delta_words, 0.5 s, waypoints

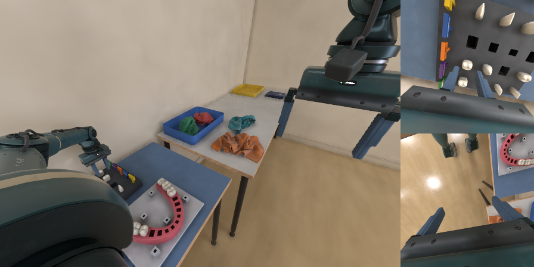R 219 152 230, 0 100 0, -82 0 58, 110. L -485 534 528, 1 100 -1, -53 0 -85, 39. Base. Camera 645, 0 52 85, 100 0 0

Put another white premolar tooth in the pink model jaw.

R right 0 L left 1 down 20 away 2 tipaway 0 open 6 B500500500
